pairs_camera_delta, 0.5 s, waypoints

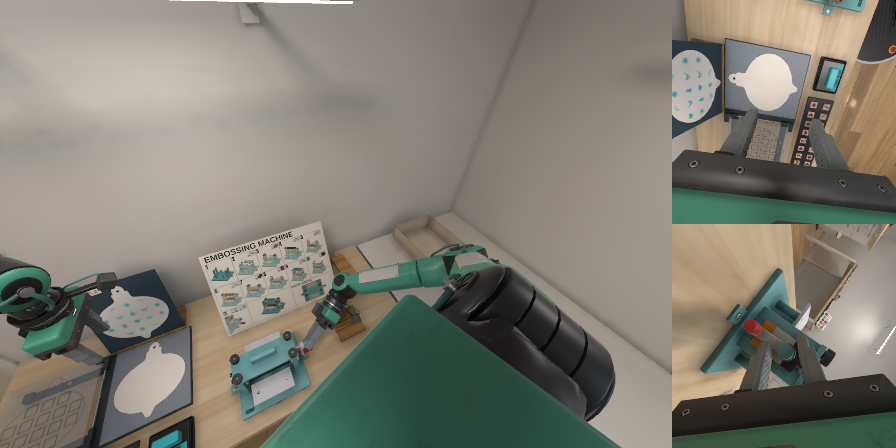R -86 368 737, -56 78 -27, 30 -11 -95, 30. L -496 246 492, 0 75 66, 43 60 -68, 59. Base. Camera 844, 0 -75 -66

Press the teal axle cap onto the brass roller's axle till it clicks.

R: position x=+19 y=-29 z=+6 rotation rx=+0.4 ry=+0.5 rz=+0.0 grip=+30 | L: position x=+0 y=+0 z=+0 rotation rx=+0.1 ry=+0.3 rz=-0.2 | base forward=+0 left=+0 turn_left=+0.0
